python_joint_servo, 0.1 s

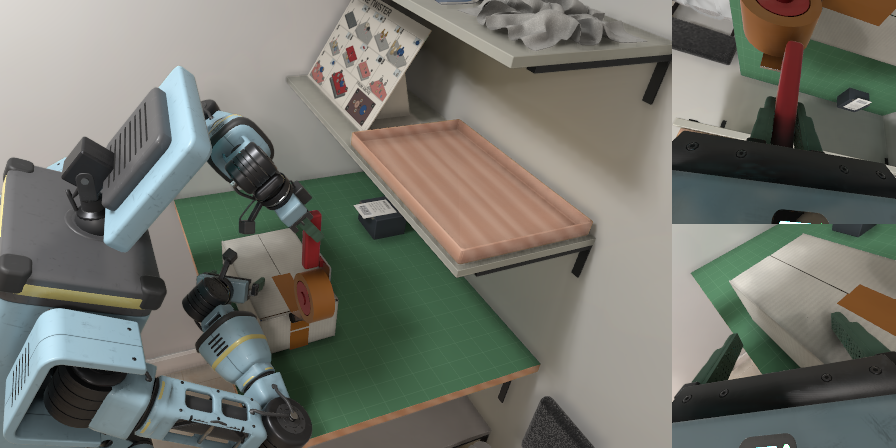R joints 85 17 -82 130 -163 67 52, 385 122 957, 49 73 -47, 84 -54 3, 110. L joints 142 6 -81 94 -101 98 -91, 505 -47 1191, 61 -1 -79, -4 100 -4, 22. Torso joints 411. Base. Camera 146 -892 1861, 35 74 -58, 92 -39 7
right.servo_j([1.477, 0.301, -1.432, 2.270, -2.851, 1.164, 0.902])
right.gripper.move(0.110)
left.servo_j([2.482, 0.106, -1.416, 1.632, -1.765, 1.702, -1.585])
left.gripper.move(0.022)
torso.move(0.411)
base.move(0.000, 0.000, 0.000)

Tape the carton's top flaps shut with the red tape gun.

right.servo_j([1.474, 0.301, -1.431, 2.262, -2.836, 1.158, 0.906])
left.servo_j([2.511, 0.116, -1.402, 1.612, -1.743, 1.731, -1.627])
left.gripper.move(0.000)
